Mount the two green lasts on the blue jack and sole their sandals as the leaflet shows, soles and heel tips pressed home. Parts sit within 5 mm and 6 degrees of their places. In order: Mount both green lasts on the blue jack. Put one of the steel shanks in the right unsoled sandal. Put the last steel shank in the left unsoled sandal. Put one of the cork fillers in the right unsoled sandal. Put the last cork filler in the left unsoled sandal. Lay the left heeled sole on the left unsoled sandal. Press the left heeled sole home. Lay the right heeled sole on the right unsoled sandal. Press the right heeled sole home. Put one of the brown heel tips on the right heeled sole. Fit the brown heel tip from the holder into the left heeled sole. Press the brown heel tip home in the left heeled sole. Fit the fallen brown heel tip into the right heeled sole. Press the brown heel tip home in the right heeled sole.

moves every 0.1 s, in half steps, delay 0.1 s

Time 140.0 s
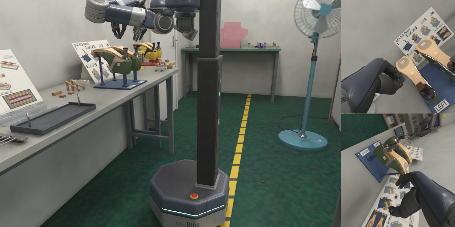C518 R442519726452586516468500405058t515510624i524584625m507584626r490540566l479539559e537512743 L427510628482598513585522451000t515457623i524451625m505452624r490457556l478458551e423480542

L491486480508516514500t500499500i499501500m501500500r500500499l500500499
L497494491t500499499i500501500r500501502l501501502
Lt500499499m499500500r500502504l501502503
Lt500498499l501501503
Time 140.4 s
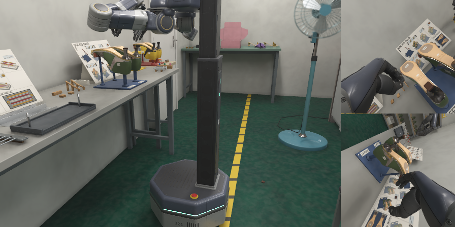C518 R442519726452586516468500405058t515510624i524584625m507584626r490540566l479539559e537512743 L425507625475595519577531445000t515459624i524450625m506451625r490457557l478458551e428488530

Lr500501502l501501502
Lr500500502
L505500497i499501499l500500501
Lt500497499m501501499r500500501l500500501
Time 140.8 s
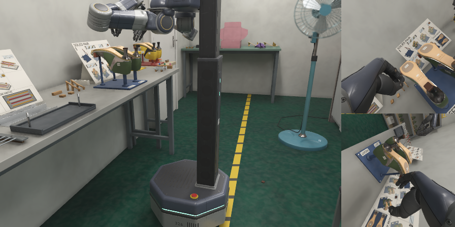C518 R442519726452586516468500405058t515510624i524584625m507584626r490540566l479539559e537512743 L425507625476595519577531445000t515459624i524450625m505451625r490458560l479460554e428488530

hold
hold
L502500498m500501500 B500500498
B498499494
